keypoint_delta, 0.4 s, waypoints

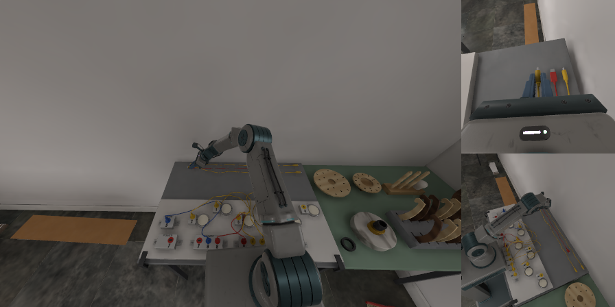R -242 721 635, -71 70 2, 7 5 100, 11. Base. Camera 785, 0 69 72, 100 0 0

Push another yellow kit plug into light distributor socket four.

R552397441544534501554541476 B500500500
